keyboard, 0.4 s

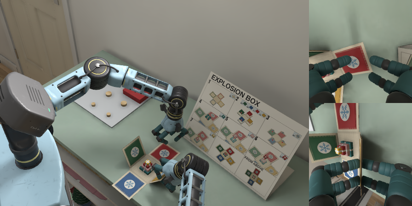R 27 1075 762, -45 80 40, 59 60 -53, 0, tips 19 -6 108, 19 7 108, -19 7 108, -19 -6 108. L 56 1079 936, -14 99 -6, 87 16 46, 29, tips 19 23 109, 19 -23 109, -19 -23 109, -19 23 109. Base. Camera 1121, 0 68 73, 100 0 0

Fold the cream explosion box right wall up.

L> a1 r1 w1 q8 j1 x1
